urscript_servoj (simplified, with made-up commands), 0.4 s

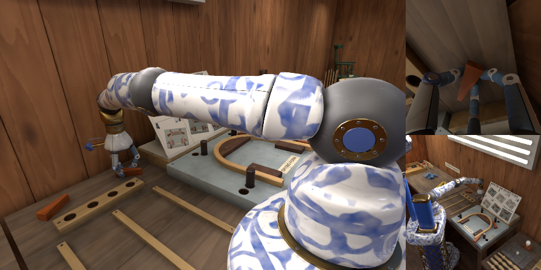R joints 38 82 -49 35 51 74 39, 467 -507 20, 0 -1 -100, -23 -97 1, 28, tips 0 -26 146, 16 12 144, -15 12 144. Torso joints 575. Base. Camera 283 223 414, -13 -92 -37, -98 17 -6
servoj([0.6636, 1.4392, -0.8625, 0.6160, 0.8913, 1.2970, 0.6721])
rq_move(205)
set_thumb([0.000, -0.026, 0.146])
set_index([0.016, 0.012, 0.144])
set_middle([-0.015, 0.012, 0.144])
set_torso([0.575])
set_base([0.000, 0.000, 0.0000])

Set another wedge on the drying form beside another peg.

servoj([0.6616, 1.4301, -0.8633, 0.6211, 0.8886, 1.3020, 0.6707])
rq_move(232)
set_thumb([0.000, -0.013, 0.141])
set_index([0.014, 0.003, 0.142])
set_middle([-0.013, 0.004, 0.142])
set_base([0.000, 0.000, 0.0005])
